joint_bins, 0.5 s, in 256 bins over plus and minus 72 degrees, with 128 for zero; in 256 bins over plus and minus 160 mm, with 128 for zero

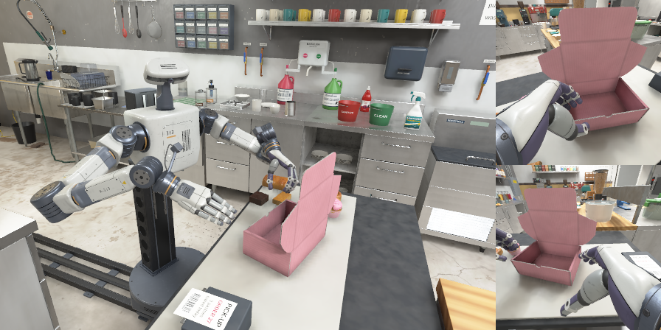R joints 55 63 -37 108 81 -53 47, 595 -238 1026, 15 64 -75, 98 -2 18, 96, tips 15 -12 123, 21 106 124, 4 106 125, -13 107 122, -28 104 102. L joints 64 23 -46 103 38 -79 77, 639 14 1014, 19 -56 -80, -98 -18 -11, 40, tips 15 -19 124, 21 -74 125, 4 -74 125, -12 -75 122, -28 -77 109. Torso joints 600. Camera 1129 -774 1484, -57 72 -39, 77 63 3

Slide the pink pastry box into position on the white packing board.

147 113 119 107 137 96 98 255 128 128 128 128 128 128 128 128 128 128 128 128 128 128 128 147 107 117 93 140 119 100 107 128 128 128 128 128 128 128 128 128 128 128 128 128 128 128 128
